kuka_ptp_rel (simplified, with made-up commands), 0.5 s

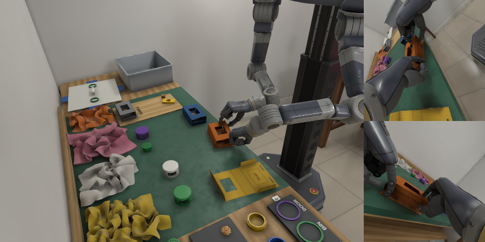R joints -29 7 -29 82 -72 -79 90, 469 -20 862, 57 -22 -79, 73 -29 62, 13, tips 15 27 123, 15 67 125, 6 44 72, -10 41 65, -21 39 58. L joints 42 46 -72 72 74 -71 -78, 510 133 834, 16 3 -99, 3 100 3, 0, tips 33 -78 95, 29 -111 120, 5 -40 64, -10 -37 59, -22 -38 54. Torso joints 627. Base. Camera 1084 711 1523, -40 -73 -56, -85 52 -6

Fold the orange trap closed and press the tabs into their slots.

R: PTP_REL {A1 -0.01, A2 0.28, A3 0.25, A4 -0.02, A5 2.15, A6 0.06, A7 -0.85}
R: GRIP(10.6)
R: SET_thumb({thumb_x -0.1, thumb_y -1.4, thumb_z 1.2})
R: SET_index({index_x -0.6, index_y 1.8, index_z 0.5})
R: SET_middle({middle_x 0.1, middle_y 0.0, middle_z -2.8})
R: SET_ring({ring_x 0.1, ring_y 0.9, ring_z -3.1})
R: SET_little({little_x -0.4, little_y 1.5, little_z -1.6})
L: PTP_REL {A1 -0.11, A2 0.05, A3 0.04, A4 -0.15, A5 0.06, A6 0.02, A7 -0.05}
L: SET_index({index_x 0.5, index_y 2.2, index_z 0.7})
